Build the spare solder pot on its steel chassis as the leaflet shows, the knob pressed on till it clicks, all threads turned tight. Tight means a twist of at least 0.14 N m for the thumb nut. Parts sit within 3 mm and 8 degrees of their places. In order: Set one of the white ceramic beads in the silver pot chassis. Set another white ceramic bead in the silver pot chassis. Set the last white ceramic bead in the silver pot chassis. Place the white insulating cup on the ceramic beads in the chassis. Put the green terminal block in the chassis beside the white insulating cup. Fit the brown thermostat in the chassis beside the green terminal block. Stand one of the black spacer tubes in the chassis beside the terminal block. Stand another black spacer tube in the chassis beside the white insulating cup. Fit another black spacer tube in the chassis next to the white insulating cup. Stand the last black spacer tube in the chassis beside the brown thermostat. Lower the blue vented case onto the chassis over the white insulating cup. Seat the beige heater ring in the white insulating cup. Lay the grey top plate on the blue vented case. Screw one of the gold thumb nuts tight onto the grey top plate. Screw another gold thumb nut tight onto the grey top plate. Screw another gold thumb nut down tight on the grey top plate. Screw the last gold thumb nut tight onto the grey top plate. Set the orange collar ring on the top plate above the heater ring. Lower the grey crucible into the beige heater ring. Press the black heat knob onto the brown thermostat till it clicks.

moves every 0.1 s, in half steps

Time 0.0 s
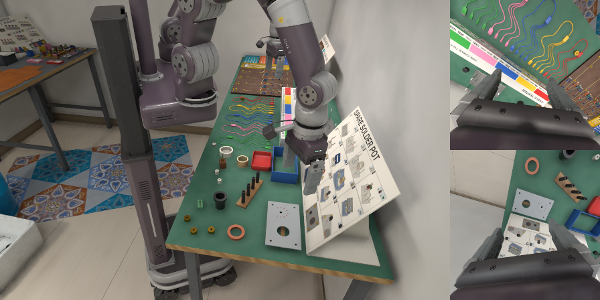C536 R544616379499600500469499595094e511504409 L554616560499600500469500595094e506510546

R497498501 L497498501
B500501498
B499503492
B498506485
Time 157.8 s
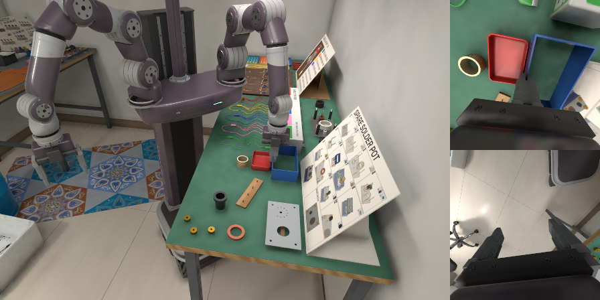C536 R379640409500600501587499550094e401529447 L544661459500600500598501482002e531539484

L501406506
L508406521
L519418541
L534450566
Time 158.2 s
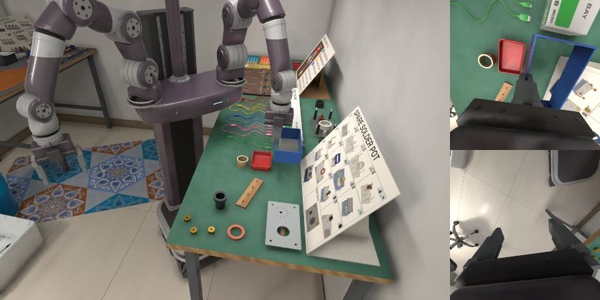C536 R378640409500600501587499550094e401529447 L546642463500600500598500482002e527526496

L545482590
L549496598
L553498600
L557500597
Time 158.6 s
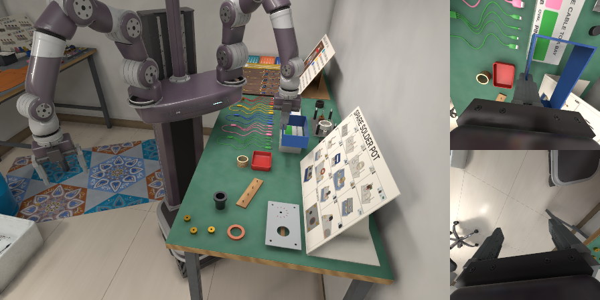C536 R379640409500600501587499550094e401529447 L556639482499600499598501482002e532522508

L562500593
L568500588
L571500585
L575498583
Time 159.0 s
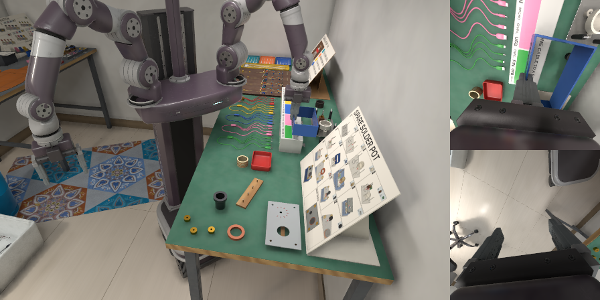C536 R379640409500600501587499550094e401529447 L570640501498600499598501482002e539522517

L577498580
L577500580
L577500580
L579498581
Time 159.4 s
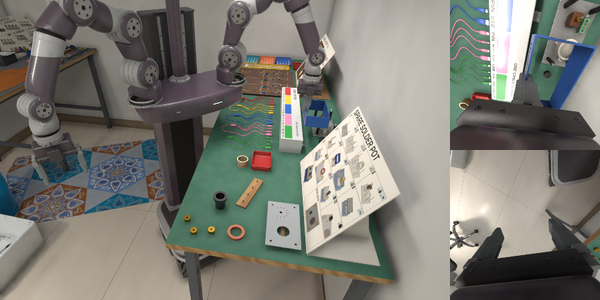C536 R379640409500600501587499550094e401529447 L587640517498600499598501482002e548525525

L577500580
L572504574
L563510566
L542520543
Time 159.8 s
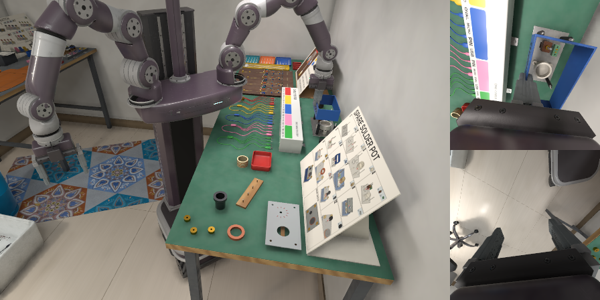C536 R379640409500600501587499550094e401529447 L602641532498600499598501482002e557531533

L519528519
L506518506
L501504503499500497500
hold
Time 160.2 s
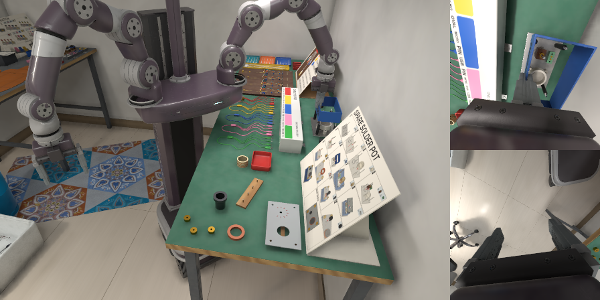C536 R379640409500600501587499550094e401529447 L605645535499600499598500482002e560534534

L497498501
hold
hold
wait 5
L500506500
